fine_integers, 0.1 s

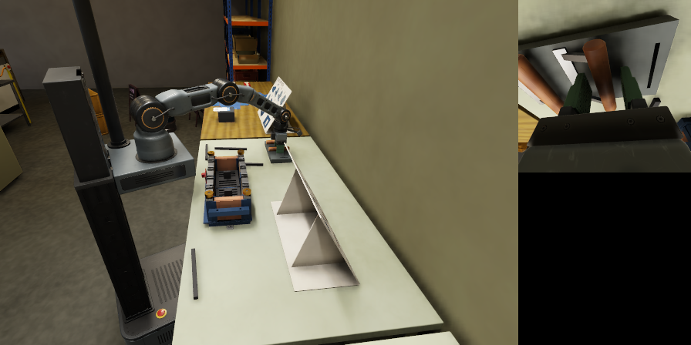R 677 45 46, 1 3 -100, -38 -92 -3, 43. Base. Camera -77 -1053 682, 43 74 -51, 87 -49 2
67715,4455,4595,-30497,6020,-88,4260,0,0,0

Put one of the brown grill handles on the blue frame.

67702,4447,4622,-30497,6021,-86,561,12,0,-3
